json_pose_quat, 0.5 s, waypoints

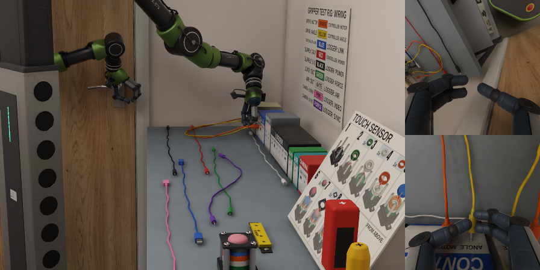R 621 -293 40, -9 7 -99, 51 86 1, 2, tips 0 -9 127, 12 10 134, -12 10 131. L 357 79 111, 42 -29 -86, -25 88 -41, 14, tips 0 16 130, 12 -15 131, -12 -15 131. Base. Camera -955 -1773 527, 65 72 -23, 74 -67 1
{"right": {"position": [0.621, -0.293, 0.040], "rotation": [0.051, -0.262, -0.963, -0.021], "gripper": 0.002, "thumb": [0.000, -0.009, 0.127], "index": [0.012, 0.010, 0.134], "middle": [-0.012, 0.010, 0.131]}, "left": {"position": [0.357, 0.079, 0.111], "rotation": [0.188, -0.169, 0.950, -0.183], "gripper": 0.014, "thumb": [0.000, 0.016, 0.130], "index": [0.012, -0.015, 0.131], "middle": [-0.012, -0.015, 0.131]}, "base": [0.000, 0.000, 0.000]}

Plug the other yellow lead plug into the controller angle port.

{"right": {"position": [0.620, -0.293, 0.040], "rotation": [0.045, -0.264, -0.963, -0.021], "gripper": 0.000, "thumb": [0.000, 0.000, 0.120], "index": [0.012, -0.002, 0.124], "middle": [-0.012, -0.002, 0.125]}, "left": {"rotation": [0.186, -0.168, 0.950, -0.184], "thumb": [0.000, 0.016, 0.129]}, "base": [0.000, 0.000, 0.001]}
